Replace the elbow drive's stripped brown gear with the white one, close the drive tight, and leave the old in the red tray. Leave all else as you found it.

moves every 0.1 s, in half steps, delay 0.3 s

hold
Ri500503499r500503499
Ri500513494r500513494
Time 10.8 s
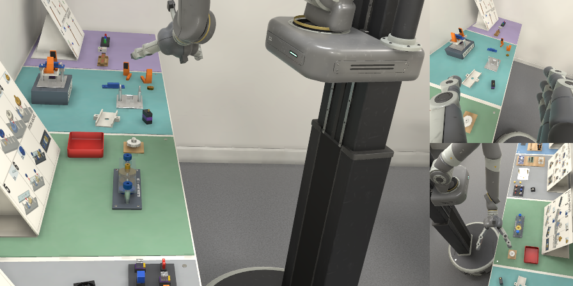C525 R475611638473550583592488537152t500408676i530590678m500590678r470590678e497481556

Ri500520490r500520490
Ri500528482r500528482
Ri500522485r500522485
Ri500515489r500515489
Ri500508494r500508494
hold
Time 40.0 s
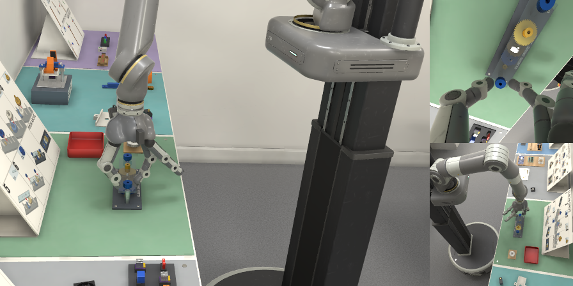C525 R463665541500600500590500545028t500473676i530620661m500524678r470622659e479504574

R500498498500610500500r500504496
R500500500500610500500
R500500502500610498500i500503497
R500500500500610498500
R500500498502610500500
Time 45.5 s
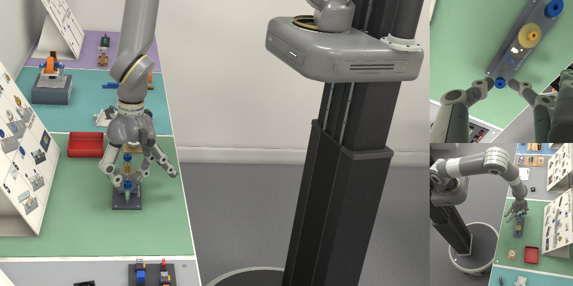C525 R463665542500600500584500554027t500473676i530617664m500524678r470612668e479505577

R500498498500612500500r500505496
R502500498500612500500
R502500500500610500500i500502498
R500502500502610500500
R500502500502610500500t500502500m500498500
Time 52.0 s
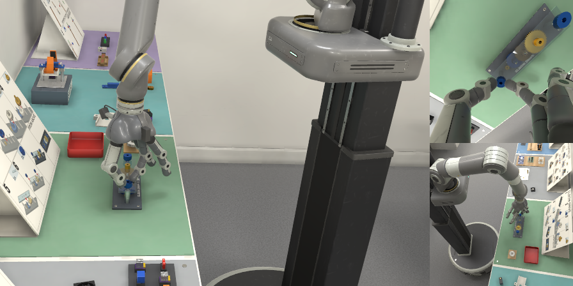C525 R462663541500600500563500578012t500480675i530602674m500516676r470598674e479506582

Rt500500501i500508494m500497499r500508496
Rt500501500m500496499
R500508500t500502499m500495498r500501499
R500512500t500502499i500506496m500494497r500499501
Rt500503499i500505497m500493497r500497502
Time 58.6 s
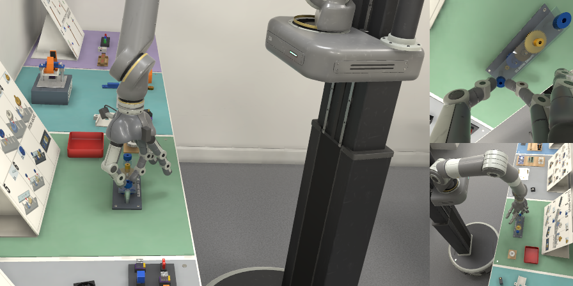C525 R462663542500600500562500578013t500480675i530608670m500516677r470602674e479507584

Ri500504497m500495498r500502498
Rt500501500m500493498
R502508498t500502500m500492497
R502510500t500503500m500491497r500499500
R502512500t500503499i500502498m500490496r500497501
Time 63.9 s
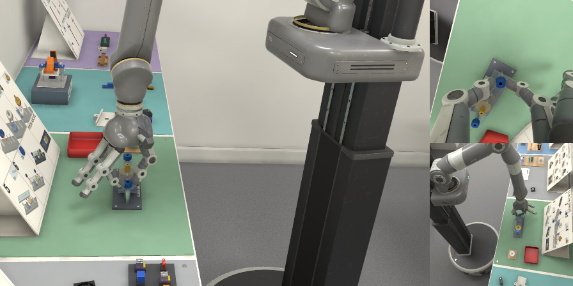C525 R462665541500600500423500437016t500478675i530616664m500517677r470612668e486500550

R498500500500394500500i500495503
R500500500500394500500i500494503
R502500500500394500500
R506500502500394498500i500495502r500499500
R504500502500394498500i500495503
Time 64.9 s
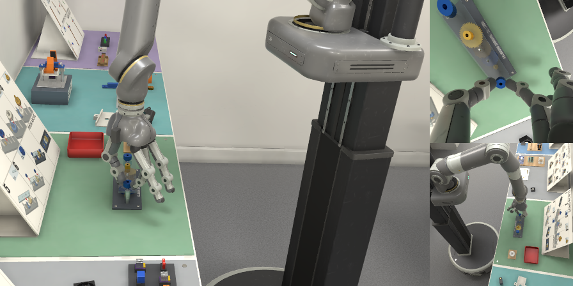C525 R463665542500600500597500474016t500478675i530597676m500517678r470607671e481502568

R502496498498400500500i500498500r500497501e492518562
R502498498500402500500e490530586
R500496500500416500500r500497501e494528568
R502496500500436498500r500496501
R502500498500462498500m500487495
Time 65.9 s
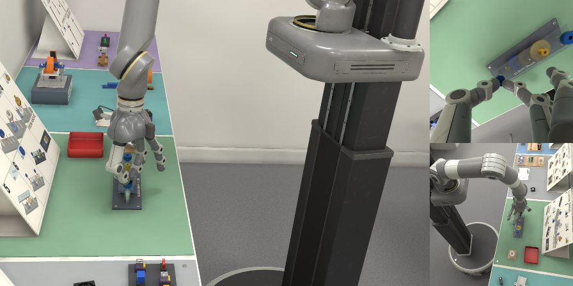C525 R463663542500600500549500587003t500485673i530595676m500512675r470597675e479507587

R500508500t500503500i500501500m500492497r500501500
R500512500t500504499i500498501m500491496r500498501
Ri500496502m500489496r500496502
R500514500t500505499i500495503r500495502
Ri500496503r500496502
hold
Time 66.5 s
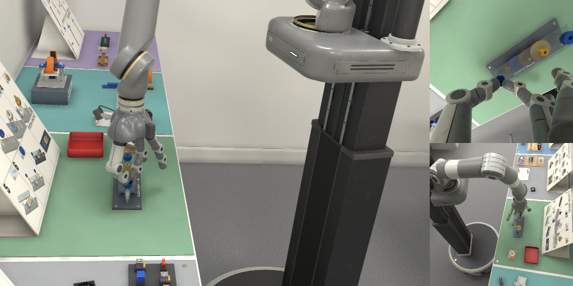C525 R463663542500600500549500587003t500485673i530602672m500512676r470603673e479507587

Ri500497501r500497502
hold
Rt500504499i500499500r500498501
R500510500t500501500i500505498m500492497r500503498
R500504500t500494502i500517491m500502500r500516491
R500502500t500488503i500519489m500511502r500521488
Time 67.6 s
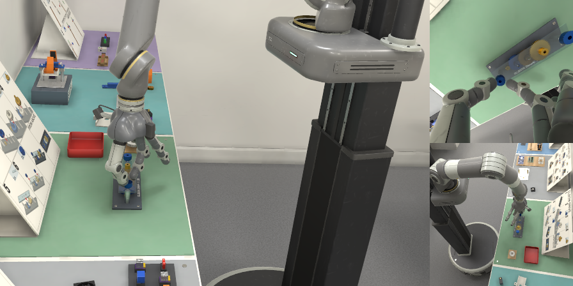C525 R463662542500600500551500586021t500477675i530615665m500522677r470617663e479507587

R500500498500600500500t500501500i500502498e510470422
R498500498500604500500
R498500502500606500500r500502498
R500500502500606500500
R502500498500604500500
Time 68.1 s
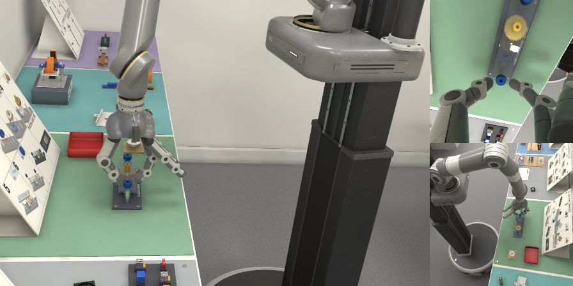C525 R463662541500600500596500526031t500472676i530623659m500526678r470623658e480502575

R500500498500604500500
R500498500500604500500
R500498500500604498500r500503497
R500502500500604498500
R500504502502604500500
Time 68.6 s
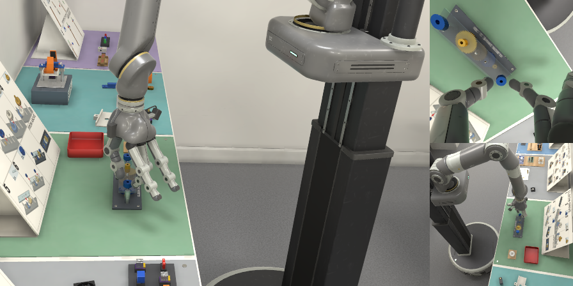C525 R462662541500600500564500423030t500472676i530623659m500525678r470623659e483499563

R500504500500604500500
R500504498500604500500
R500504500500604500500
R500504500500604500500
R502504500500590500500
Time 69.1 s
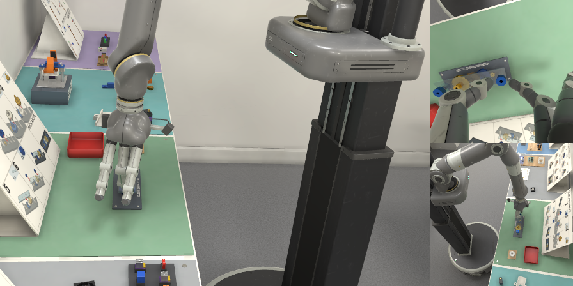C525 R462663541500600500477500403030t500472676i530623659m500525678r470622659e485498556

R502504502500568500500
R500502502500540500500
R500500500500514500500
hold
R500500500
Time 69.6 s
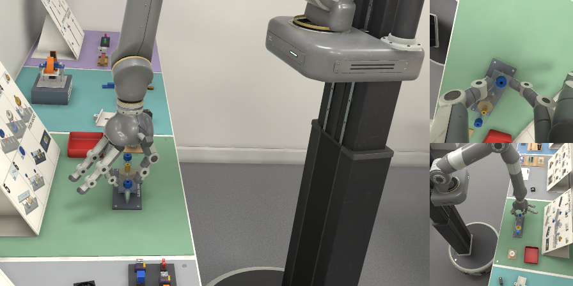C525 R462664541500600500412500452030t500472676i530623659m500525678r470622659e486499550

Rt500501500i500502498m500498500r500502498
R500502500t500502500m500496499
R500504500t500506498i500499500m500490497r500499500
R498504498t500502500i500502498m500497499r500503497
R498504498t500505499i500501499m500492498r500502499
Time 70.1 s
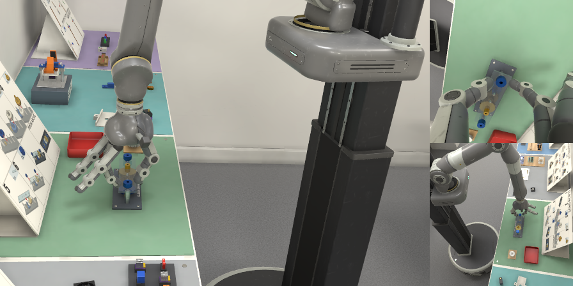C525 R462664541500600500411500454029t500472676i530622659m500525678r470622659e486499550

R500504500500502500500t500500501i500506495m500503501r500506495
Rt500502499i500504496m500497499r500504497
R500502500500502500500t500506498i500500499m500491497r500498502
R500500500500504500500t500510496i500494505m500485494r500492507
R500500500500506500500t500509497i500493506m500486495r500490508
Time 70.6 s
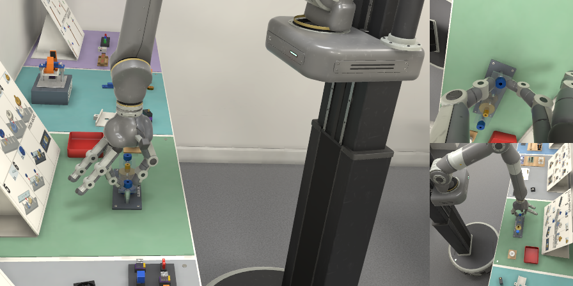C525 R462665541500600500411500455020t500476675i530621660m500519677r470623659e486500549

R500500500500508500500t500510497i500494504m500486495r500491507
R500500500500530500500i500495504r500493505
R500500502500562500500i500495503r500494504
R500500502500578500500i500494504
R500500502500578500500r500495503
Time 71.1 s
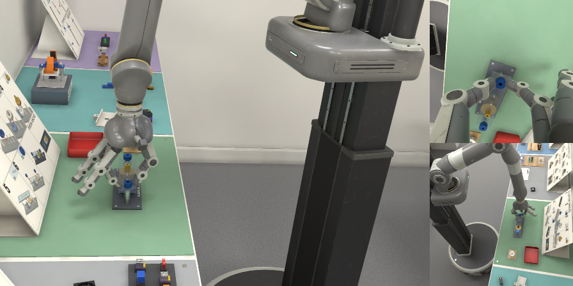C525 R462665541500600500408500462016t500477675i530611668m500517676r470613667e486500549

Ri500495503r500495503
R500498500500484500500
R500498500500436500500r500496502
R500498498500404500500i500498501r500497502
R500498498500390500500
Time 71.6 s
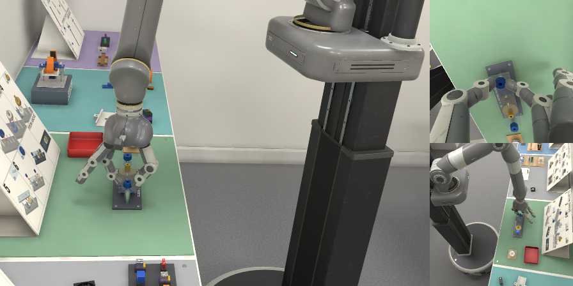C525 R462665541500600500401500513016t500477675i530604672m500517676r470605672e487501546

R500498498500388500500i500498501r500497501
R502498500500388500500i500498501r500499500
R502500500500388500500
R502500498500388500500i500498501r500497501
R502500500500388500500
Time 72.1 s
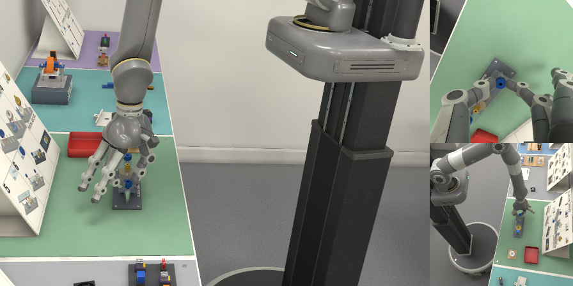C525 R462665541500600500441500419016t500478675i530601674m500517677r470600674e485500552

R502500502500388500500e495502522
R502500500500390500500i500498500r500496502
R502500502500390500500
R502500502500388500500i500498501m500485495
R502498502500388500500i500496501
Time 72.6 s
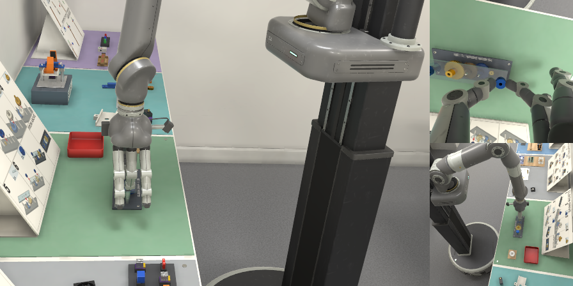C525 R463665541500600500536500407016t500478675i530600675m500517677r470598675e483500557

R500498502500390500500
R500498502500392500500
R500498502500396500500
R500498502500398500500
R500498500500400500500e492518556
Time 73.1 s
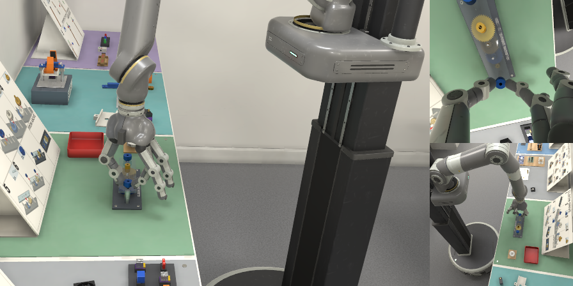C525 R463665541500600500600500500016t500478675i530594676m500517677r470595677e480502570

R500498500500408500500e490530582
R498498502500424500500e494526566
R498498502498444500500
R498498498498470500500
hold
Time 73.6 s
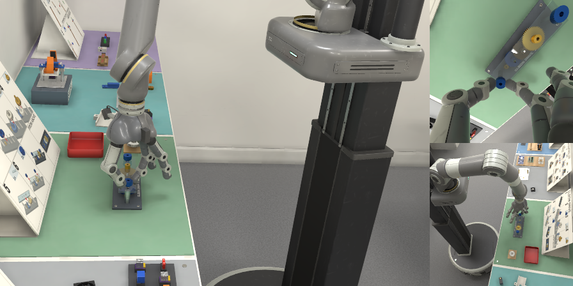C525 R463664542500600500562500579016t500478675i530594676m500517677r470595677e478508586

hold
hold
R502488498500506500500
R504476496500514500500
R508476490500534500500
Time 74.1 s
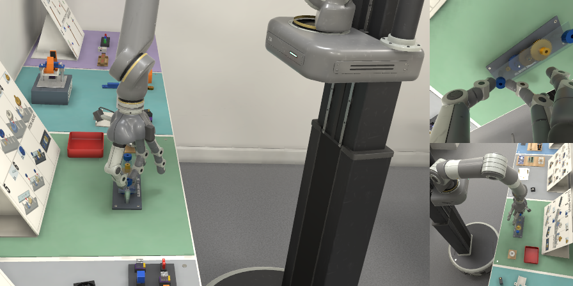C525 R462664542500600500551500586016t500478675i530594676m500517677r470595677e478508587

R513484482500558500500
R519490475500574500500e508470440
R521492473502582498500e517458399
R519494471502586500500e519466403
R519496471500588500500e516480428
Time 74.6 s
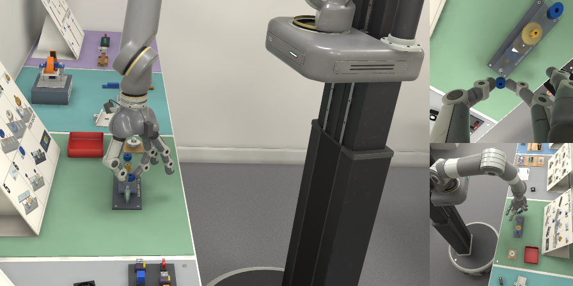C525 R465659539500600499577501564016t500478675i530594676m500517677r470594677e480504585

R519498473500590500500e514486442
R519498471500594500500e518488439
R521500469500596500500
R521500467500594500500
R521500469500596500500
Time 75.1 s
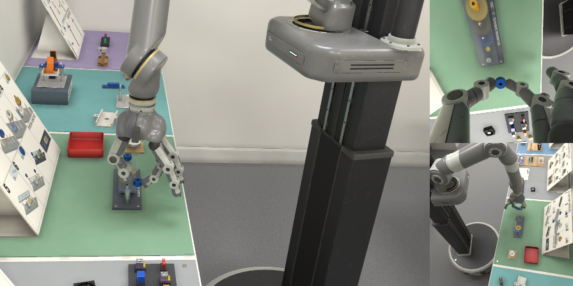C525 R470658531500600500599500483016t500478675i530594676m500517677r470594677e485496562

R521498471500596500500
R521500469500596498500
R521500469500596498500
R519502471502596500500
R519504471500594500500
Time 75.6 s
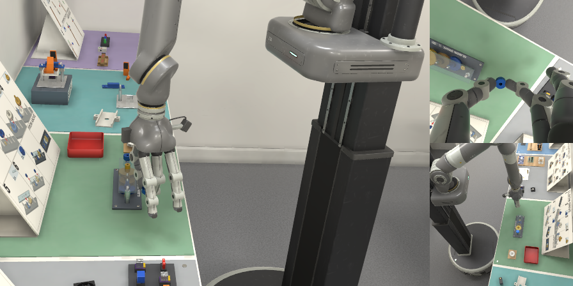C525 R477658521500600500535500406016t500478675i530594676m500517677r470594677e493493542

R521510471500594500500
R521518473500596500500
R519532473500592500500
R517550473500584500500
R514560484500562500500
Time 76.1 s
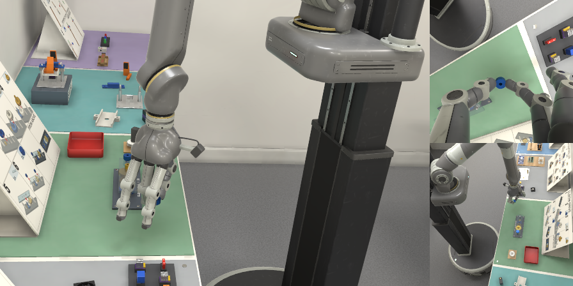C525 R482660514500600500453500412016t500478675i530594676m500517677r470594677e498494531

R508560492500534500500
R504546498498514500500
R500530498498504502500m500485494
R500516500500502502500t500504499m500493497
R500508500t500499500m500500501
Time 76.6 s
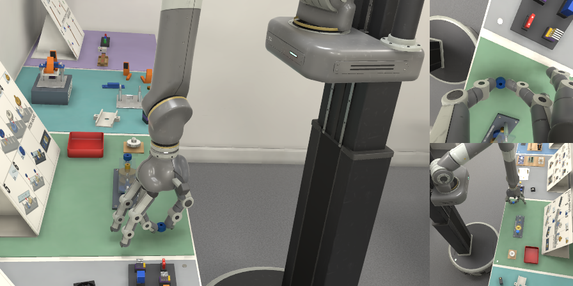C525 R486674509501600501412501453016t500478675i530594676m500517677r470594677e499506520

R500502500t500498500m500502500
Rt500497500m500503500
Rt500496500m500504500
Rt500496500i500504498m500505500r500504498
Rt500496500
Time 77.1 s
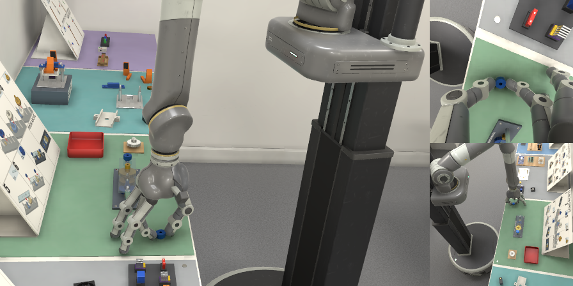C525 R486677509500600501411500455021t500475675i530594676m500519678r470594677e498511518

Rt500499500m500502500
R500488500t500497500i500514493m500503500r500513493
R500470502i500518490m500503500r500518489
R498448506498508500500t500499500i500521487m500503500r500518489
R494426510498518500500i500515489r500515489
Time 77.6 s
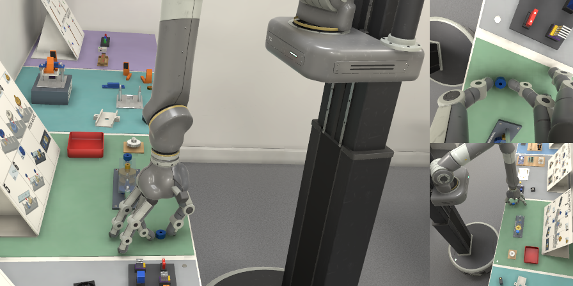C525 R486677509500600501411500455029t500472675i530598674m500524678r470598675e498511518

R489420524500538500500t500500501i500510492r500510492
R485428538502564498500i500506495r500506495
R481450549500582498500m500501500
R478474555500592498500r500505496
R478492559500596498500
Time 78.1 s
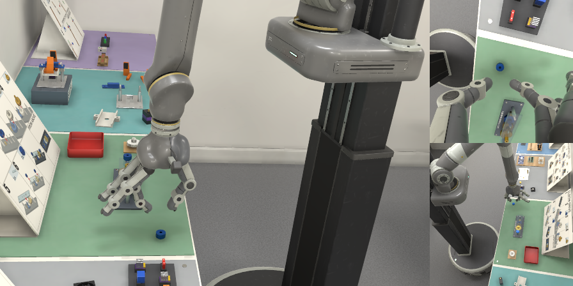C525 R484660513499600500403499476033t500470676i530622659m500527678r470619662e502496524

R476498557500596500500
R478500557502594500500
R480500559500594500500
R480500557500594500500
R478500557500596500500
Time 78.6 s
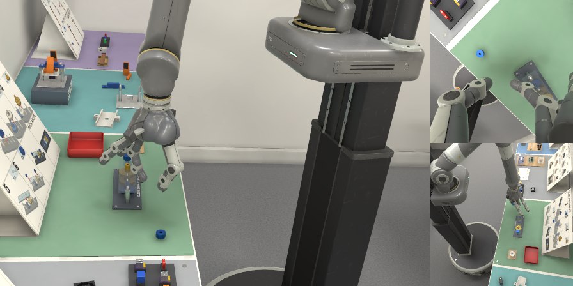C525 R477654529500600500422500562034t500470676i530624657m500528678r470624657e501489533

R478500557500596500500
R480500555502594500500
R478500557502594500500
R478500555500594500500
R480500555500592500500
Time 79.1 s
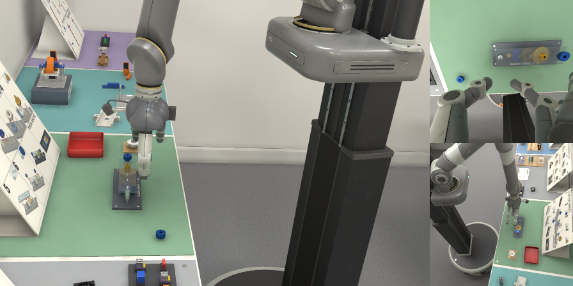C525 R471654546500600500514500599034t500470676i530624657m500528678r470624657e497490539

R480500555502594500500
R477500553502594500500
R477500553502594502500
R478500555500594502500
R478502555500594500500
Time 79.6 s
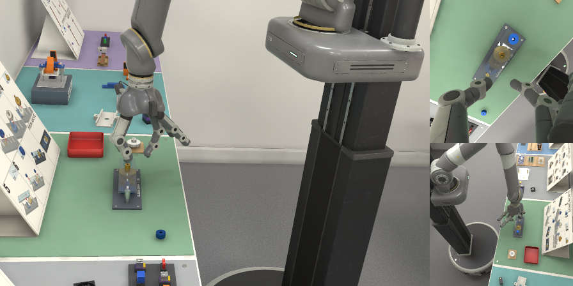C525 R465654561501600500588500548034t500470676i530624657m500528678r470624657e495495536

R477506551500588500500
R479512543500578500500
R485518534502558500500
R493522520502532500500
R498518508500514500500
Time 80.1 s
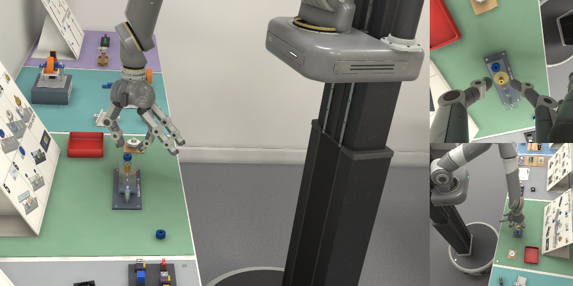C525 R459655574500600499595500470034t500470676i530624657m500528678r470624657e492502533

R500508502
hold
hold
R500502500t500502500
R500512500m500499500
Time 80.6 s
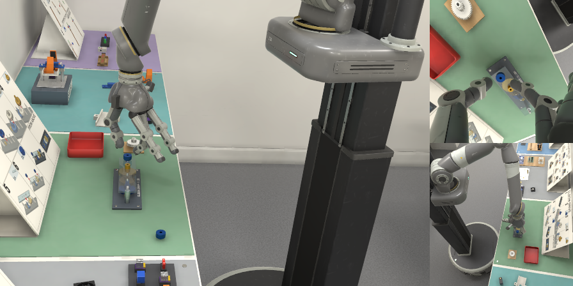C525 R457659578500600500586499449034t500470676i530624657m500528678r470624657e489508533

R500524500t500505499i500497502m500494499r500498502
R500528500t500506500i500501500m500496501r500500499
R500524500m500496501
R500514500t500505500m500496501
R500502500500498502500t500505500m500495500r500503497
Rt500499500m500494500
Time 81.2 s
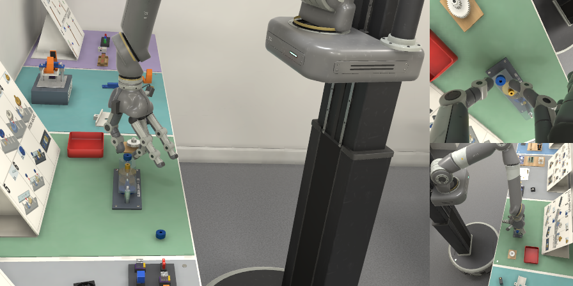C525 R457664578501600500586499449026t500475676i530624658m500524678r470623659e487513534

R502500500500498500500t500499500m500494500
R500500498500496500500m500498500
R500500500500492500500t500507498i500498502m500494497r500503497
R500500500500474500500t500512496i500493506m500488494r500499500
R500500500500452500500t500515495m500483493r500496504
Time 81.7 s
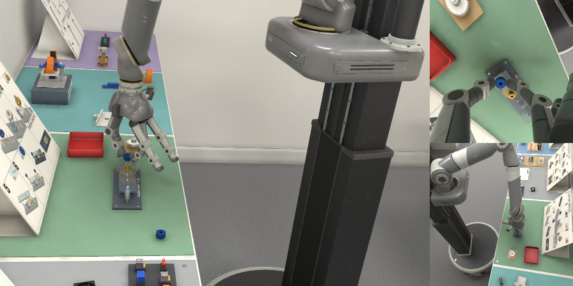C525 R457665578500600500587500451020t500476676i530625657m500519679r470620661e487513534

R500500502500426500500i500493506r500494505e491482532
R500498502500406500500i500492506r500494504
R500498502500398500500i500492506r500494504
R502500502500394500500i500492506r500495503
R502500502500392500500i500492505m500483493r500494504
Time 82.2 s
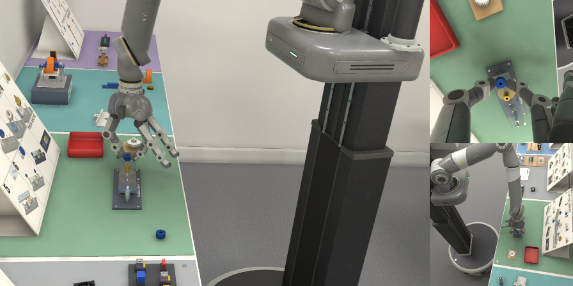C525 R457666578500600500600500496016t500478676i530618663m500517678r470615666e485509540

R500498502500390500500r500493504
R500498502500388500500e492480564
R500500502500390500500i500495502r500496502
R500500502500390500500i500494503r500496502
R500498502500388498500
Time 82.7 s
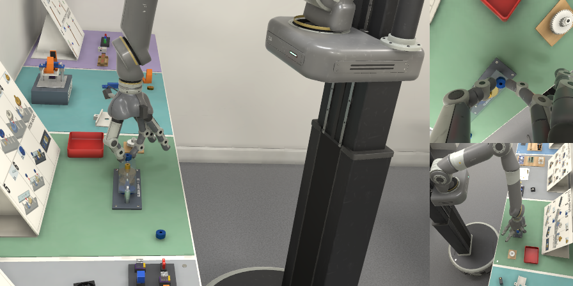C525 R457665578500600500553500585016t500478676i530606671m500517678r470605672e482504555

R500498502500388498500t500512496i500494503r500496502
R498500502498390500500
R498500502498390500500
R500498502500388500500i500497501r500497501
R500498500500388500500
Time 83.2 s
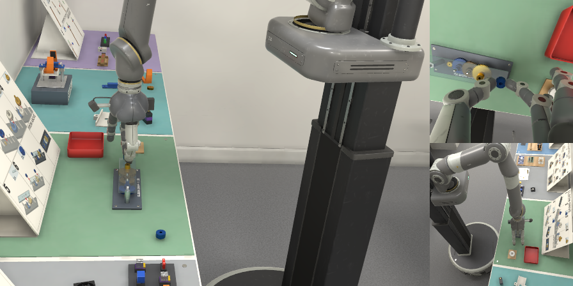C525 R457665578500600500459500591016t500478676i530599674m500517678r470600674e481501565

R498500500500390500500
R500500500500390500500r500498501
R500498500500390500500
R500500500502388500500
R500500500502388500500
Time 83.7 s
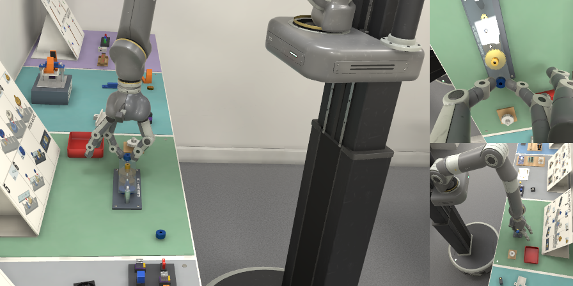C525 R457665578500600500400500495016t500478676i530594676m500517678r470596676e481500576

R500498500500390500500
R500500500500390500500
R500500500500390500500
R502498500500390500500
R502500500500388500500
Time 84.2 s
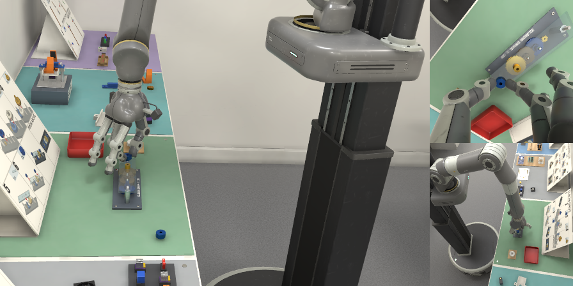C525 R457665578500600500449500414016t500478676i530594676m500517678r470594677e481500581

R502500500500388500500
R502498500500390500500
R502500502502390500500
R502500502500388500500
R502500502500390500500t500511496m500485494
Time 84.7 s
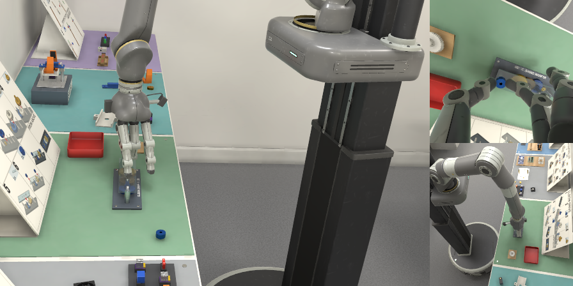C525 R457665578500600500554500416016t500478676i530595676m500517678r470594677e482501590

R502500502500406500500t500505498m500493498
R500500502500430500500t500499500m500501500
R500500500500460500500t500498500m500502500
Rt500497500m500503500
R502500500t500496500m500503500
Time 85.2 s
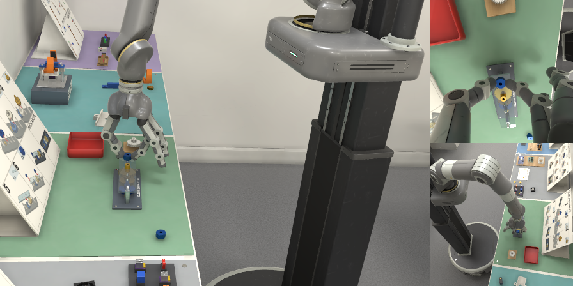C525 R457665578500600500600500503016t500478676i530594676m500517678r470594677e483503600

Rm500503500
R500500500500500500500
Ri500510495m500503500r500510495
R498498500500518500500t500500499i500519489r500517491
R498494498500542500500t500501500i500520488r500523486
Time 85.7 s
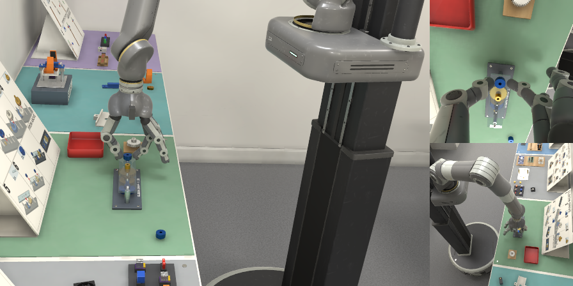C525 R457665578500600500598500521025t500473676i530594676m500522678r470594677e483503602

R498494498500572500500i500519487r500519487
R500498500500598500500i500513490
R500500500500610500500i500508494r500508493
R500500500500612500500i500505496e495492454
R500500500500612500500i500503498
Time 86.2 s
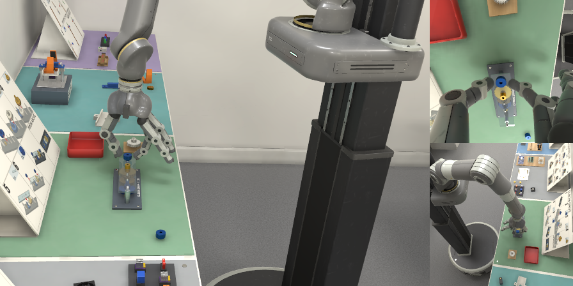C525 R457664578500600500599500489028t500473676i530615664m500524678r470616664e483502599

R500500500500612500500r500502498
R500500500500612500500
R500498500500610500500
R500498500500610500500
R500500500500612498500
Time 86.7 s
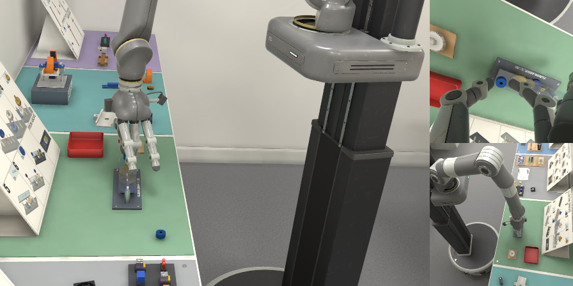C525 R457665578500600500535500406028t500474676i530625657m500524678r470624657e482500588

R500500502500612498500
R500500500500610500500
R500500500500610500500
R500500500500612500500
R500500500500612500500
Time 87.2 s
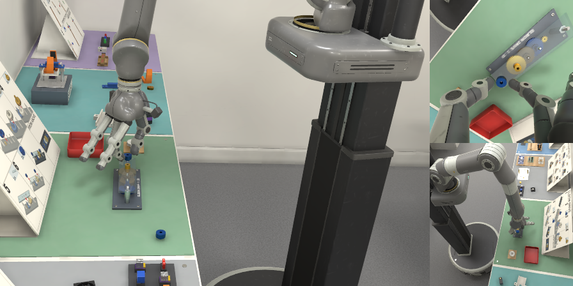C525 R457664578500600500425500434028t500474676i530625657m500524678r470624657e482500579

R500500500500610500500
R500500500500610500500
R502500500500610500500
R502498500500612500500
R500498500500612500500
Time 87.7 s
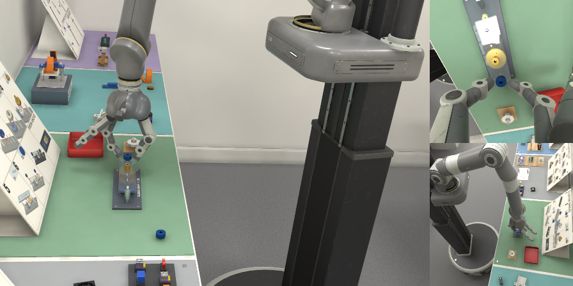C525 R457665578500600500404500527028t500474676i530625657m500524678r470625657e482500574

R500498500500610500500
R500500500502610500500
R502502500502612500500
R502502498500612500500
R500502500500610500500
